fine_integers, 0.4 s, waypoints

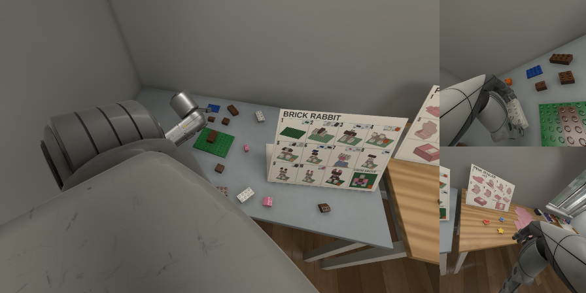R 588 -381 355, 0 0 -100, 100 -2 0, 104, tips 9 -10 133, 25 112 135, 7 113 135, -11 113 131. L 352 645 73, -1 1 -100, -46 -89 0, 57, tips 12 -13 134, 26 -86 135, 7 -86 135, -11 -46 60. Base. Head 55 55. Camera 95 59 766, 33 47 -82, 82 -57 0
58805,-38140,35496,-22434,-21991,30,10370,873,-1018,13301,2488,11226,13491,651,11269,13534,-1136,11309,13134,35212,64482,7278,-30473,7416,108,5683,1241,-1298,13401,2602,-8584,13542,653,-8618,13545,-1065,-4626,6010,0,0,0,9590,9607

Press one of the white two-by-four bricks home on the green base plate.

58825,-38143,35494,-22427,-21984,9,10370,873,-1021,13300,2491,11221,13493,655,11266,13535,-1140,11305,13136,38777,52766,7650,-28298,13757,-14,4203,1541,-6098,11901,2361,-6004,13022,561,-6133,12733,-1063,-4600,6038,6,-8,-1,9582,9606
